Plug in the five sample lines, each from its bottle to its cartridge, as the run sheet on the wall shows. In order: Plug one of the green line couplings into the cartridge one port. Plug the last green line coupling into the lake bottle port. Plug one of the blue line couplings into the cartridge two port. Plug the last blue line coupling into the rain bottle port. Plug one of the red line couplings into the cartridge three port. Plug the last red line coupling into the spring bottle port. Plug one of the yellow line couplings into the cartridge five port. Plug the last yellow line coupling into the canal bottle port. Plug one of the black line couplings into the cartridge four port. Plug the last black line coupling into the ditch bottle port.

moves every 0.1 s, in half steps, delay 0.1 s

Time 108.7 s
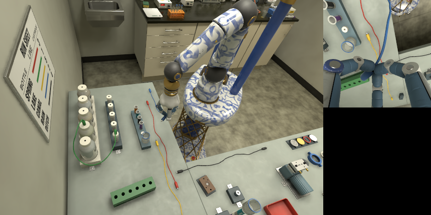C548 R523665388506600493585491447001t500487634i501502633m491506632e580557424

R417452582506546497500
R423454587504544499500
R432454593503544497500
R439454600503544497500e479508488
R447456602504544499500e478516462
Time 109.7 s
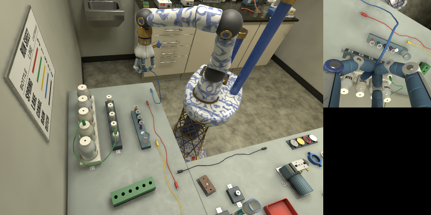C548 R493640439505600494518493402001t500487634i501502633m491506632e565563413

R498448613503550497500
R507446607504552496500
R507444602504558496500
R501448588504558496500
R501466554503538497500
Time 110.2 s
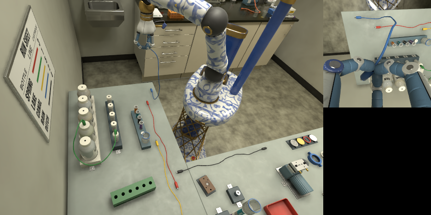C548 R494626467505600493469495405001t500487634i501502633m491506632e554565419

hold
hold
hold
hold
hold
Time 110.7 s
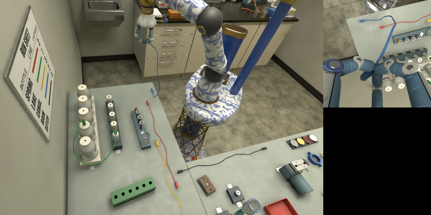C548 R494623472505600494459496409001t500487634i501502633m491506632e550566421

hold
R467496496501528499500
R433496488504556496500
R404506473504568496500
R393516460500566500500
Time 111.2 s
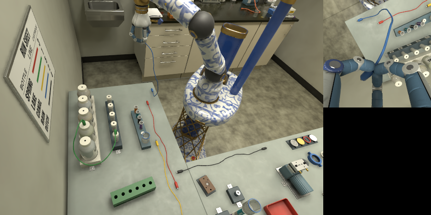C548 R485622470506600494437499422001t500487634i501502633m491506632e544570420

R392520459493564510500
R395522462489562523500
R403524459485560533500
R417528450483558537500
R438536437482558538500
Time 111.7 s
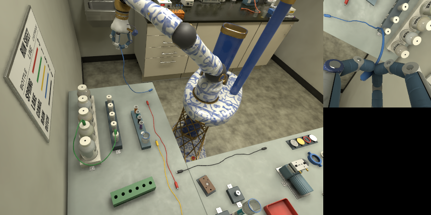C548 R458629459486598488407483468001t500487634i501502633m491506632e530582419

R457544424482558538500
R479548415479558538500
R498552411476556538500
R513556409471552539500
R520558408468550539500
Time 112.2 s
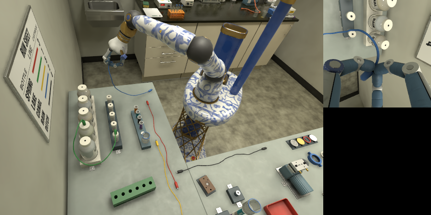C548 R449641438448584487415451522001t500487634i501502633m491506632e543583398

R522558409462544539500e587518431
R523560411457538536500e574528438
R523562413448528533500e549538447
R523560416444520532500e528550452
R522558421438512529500i490493492m507496495e507560456
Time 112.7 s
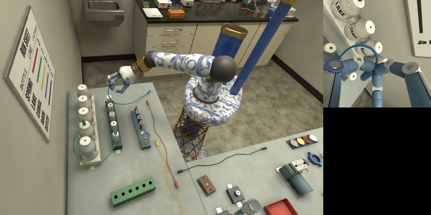C548 R454656414420557481447448567001t500487634i501502633m491506632e563589381

R520556425435504526500i489493491m508495494e487568462
R518562428434502525500e473578468
R515570433439502522500e469584472
R505572455456502516500e467582479
R495566473475502509500e472572486
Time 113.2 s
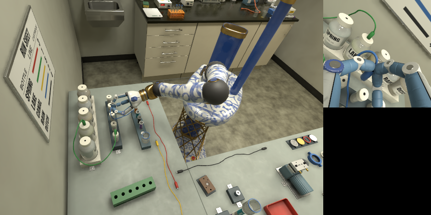C548 R458673394410524463459483589001t500487634i501502634m491506632e561607371

R493540490489502503500t500507495i492494493m505497496e479542496
R497514497496500501500t500505497i494496496m503498498
R500502500
hold
Re496492504
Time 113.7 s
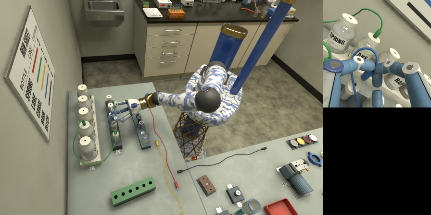C548 R458680392409518462460489591002t500487634i501502634m490506632e556617369

Re475460526
R499500501e450428551
R499500501t500506496i494495495e437414570
R500500500i493495494m505497497e436420577
R501500499501498499500t500507495i492494493m506497496e439430583
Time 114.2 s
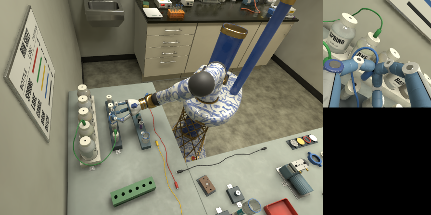C548 R457680392409517463460489591002t500487634i501502634m490506632e548605378

Rt500508495i491494492m507496495e443442587
Rt500508494i490493491e446452590
R500500500t500509494m508495494e449460593
Re452470592
R500502500e454478590
